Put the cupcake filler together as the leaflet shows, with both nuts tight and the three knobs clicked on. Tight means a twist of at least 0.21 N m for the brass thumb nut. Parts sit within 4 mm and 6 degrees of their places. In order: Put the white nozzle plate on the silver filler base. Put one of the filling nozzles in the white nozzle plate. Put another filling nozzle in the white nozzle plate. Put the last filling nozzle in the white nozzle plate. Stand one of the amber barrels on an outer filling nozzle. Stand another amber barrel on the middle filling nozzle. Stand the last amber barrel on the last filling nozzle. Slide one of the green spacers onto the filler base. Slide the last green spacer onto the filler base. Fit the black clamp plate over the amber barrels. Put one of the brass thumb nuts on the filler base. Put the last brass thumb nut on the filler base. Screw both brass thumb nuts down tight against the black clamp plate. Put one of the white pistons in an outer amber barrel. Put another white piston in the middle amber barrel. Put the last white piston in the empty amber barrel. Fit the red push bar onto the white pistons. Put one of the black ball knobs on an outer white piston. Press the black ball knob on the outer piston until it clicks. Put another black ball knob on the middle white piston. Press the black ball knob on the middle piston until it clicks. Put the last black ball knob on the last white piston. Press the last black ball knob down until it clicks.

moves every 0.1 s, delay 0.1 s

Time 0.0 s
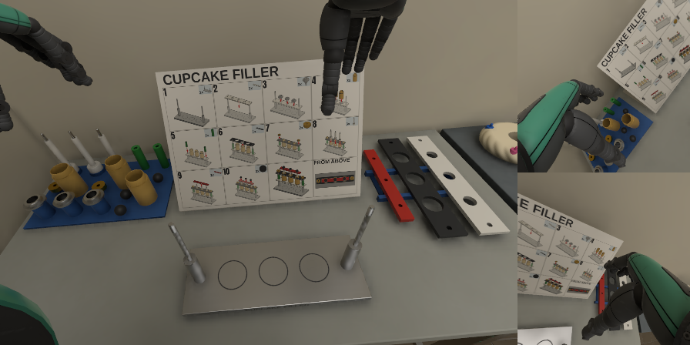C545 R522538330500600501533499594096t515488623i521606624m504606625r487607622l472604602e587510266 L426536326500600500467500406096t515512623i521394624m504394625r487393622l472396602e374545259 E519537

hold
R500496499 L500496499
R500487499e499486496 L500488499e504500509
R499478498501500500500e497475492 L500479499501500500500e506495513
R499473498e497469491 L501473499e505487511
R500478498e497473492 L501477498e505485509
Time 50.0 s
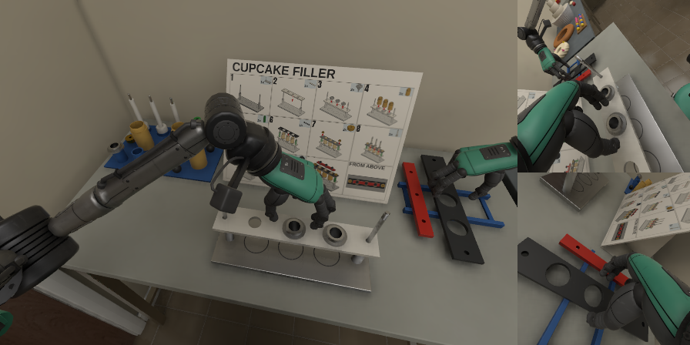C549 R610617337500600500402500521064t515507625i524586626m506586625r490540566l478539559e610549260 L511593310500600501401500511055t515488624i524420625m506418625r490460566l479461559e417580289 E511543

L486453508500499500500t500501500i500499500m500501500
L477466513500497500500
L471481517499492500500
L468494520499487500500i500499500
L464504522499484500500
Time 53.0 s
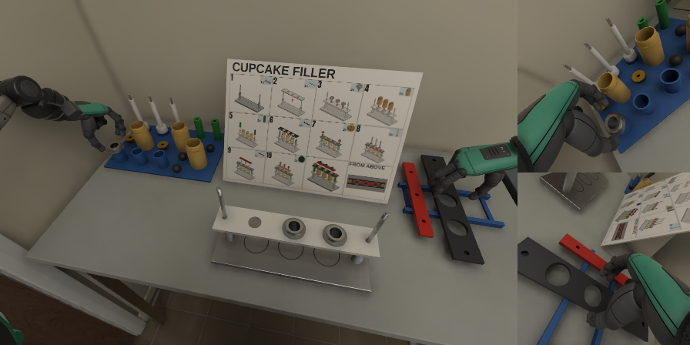C549 R610617337500600500402500521064t515507625i524586626m506586625r490540566l478539559e610549259 L395608380500600500464500407052t515486624i524420625m506420625r490460566l479461560e388566275 E511543

hold
L501508499
L501516498
L500516498
L500510499
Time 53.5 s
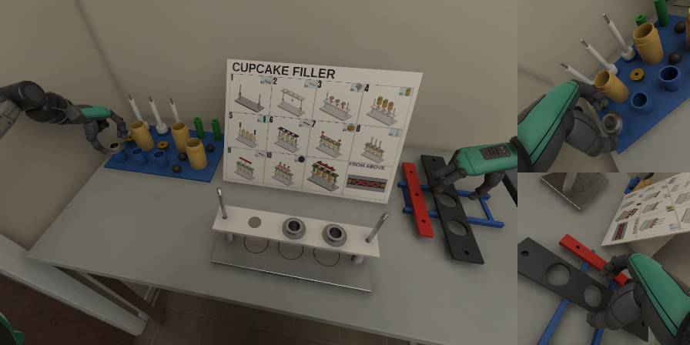C549 R610617337500600500402500521064t515507625i524586626m506586625r490540566l478539559e610549260 L395611380500600500464500407052t515486624i524420625m506420625r490460566l479461560e389567275 E511543

L500505500
L500503500
hold
hold
L500500500
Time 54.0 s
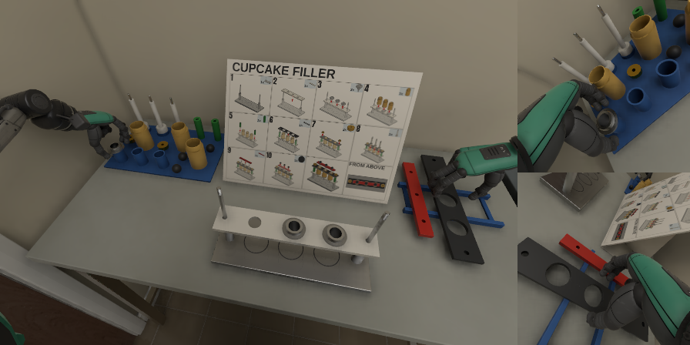C549 R610617337500600500402500521064t515507625i524586626m506586625r490540566l478539559e610549260 L395615380500600500464500407052t515486624i524420625m506420625r490460566l479461560e389568274 E511543

hold
Lt500497500i500503500m500503500
Lt500495500i500505500m500508500
Li500505500m500505500
Lt500496500i500505500m500505500
Lt500496500i500505500m500504500
Li500504500
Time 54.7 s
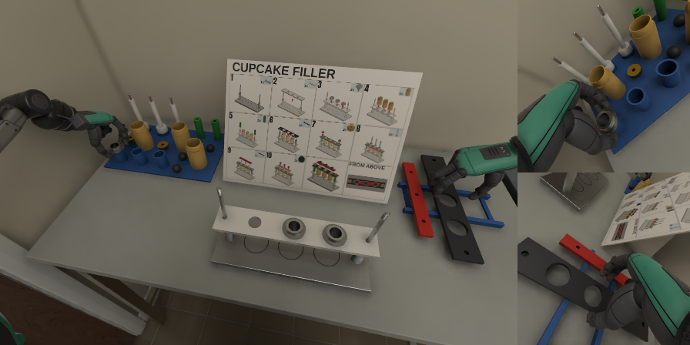C549 R610617337500600500402500521064t515507625i524586626m506586625r490540566l478539559e610549260 L395615380500600500464500407041t515482624i524426626m506426625r490460566l479461560e390568275 E511543

Lt500495499m500502499l500500499
Lt501488498i499504499m500504499r500500497l500500498
L500498500t501482496i499507498m500507497l501500497
L500492500r500500497
L500484499t501483496i499509498m500509497r500500497l501499497
L503473498t501483497r500500497
